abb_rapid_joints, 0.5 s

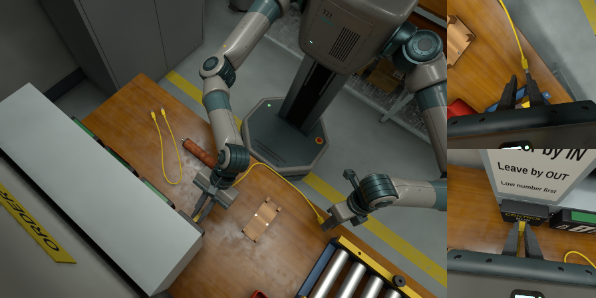R joints 74 2 -63 61 -145 81 50, 864 21 71, 58 0 -81, 1 -100 1, 14. L joints 63 56 -56 111 -111 99 -75, 611 364 57, 22 3 -97, -84 52 -17, 22. Torso joints 691. Base. Camera 969 144 965, -35 -22 -91, -64 77 6
T_ROB_R: MoveAbsJ [73.5,1.7,-63.4,60.9,-145.4,80.8,50.5], vmax, fine, tool0;
T_ROB_R: g_MoveTo 13.9;
T_ROB_L: MoveAbsJ [63.2,55.7,-55.6,110.5,-111.2,98.6,-74.6], vmax, fine, tool0;
T_ROB_L: g_MoveTo 21.9;
Set_torso [691.3];
Set_base [0.0,0.0,0.0];

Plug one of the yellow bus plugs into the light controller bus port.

T_ROB_R: MoveAbsJ [72.8,2.9,-63.8,64.7,-146.6,81.7,52.4], vmax, fine, tool0;
T_ROB_R: g_MoveTo 0.2;
T_ROB_L: MoveAbsJ [63.2,55.9,-55.5,110.9,-111.2,98.6,-74.4], vmax, fine, tool0;
Set_base [0.9,0.1,0.0];
